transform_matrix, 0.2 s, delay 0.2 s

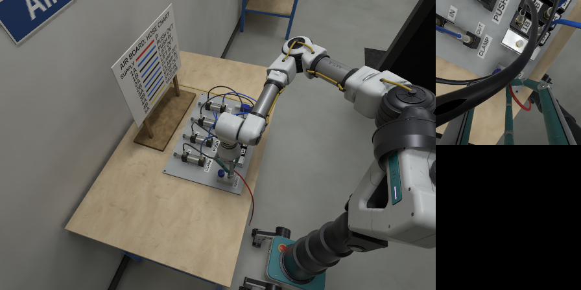R 439 -137 943, -3 0 -100, -100 2 3, 4, tips 0 -5 198, 8 6 199, -8 6 199. Base. Camera 330 331 1841, 18 -53 -83, -95 -31 -1
matrix: -0.021 -0.999 -0.026 0.439 -1.000 0.021 -0.004 -0.137 0.005 0.026 -1.000 0.943; gripper: 0.004; thumb: 0.000 -0.005 0.198; index: 0.008 0.006 0.199; middle: -0.008 0.006 0.199
base: 0.000 0.000 0.000

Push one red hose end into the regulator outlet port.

matrix: -0.022 -0.999 -0.032 0.438 -1.000 0.022 -0.007 -0.139 0.008 0.032 -0.999 0.938; gripper: 0.000; thumb: 0.000 -0.006 0.198; index: 0.003 0.001 0.197; middle: -0.003 0.001 0.197
